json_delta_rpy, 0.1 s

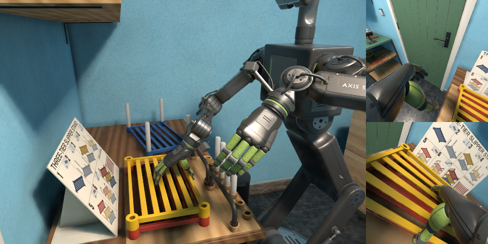R 522 26 59, 1 0 -100, 100 -1 1, 96, tips 16 -20 118, 21 116 118, 4 113 121, -12 115 116, -27 103 103. L 465 352 320, 43 -36 -82, -64 -77 0, 76, tips 15 -1 125, 21 -92 125, 4 -92 126, -13 -92 122, -27 -94 107. Base. Camera 688 843 591, -22 -91 -34, -97 24 -2

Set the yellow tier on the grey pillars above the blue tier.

{"right": {"position": {"x": -0.3, "y": -0.1, "z": 0.7}}}
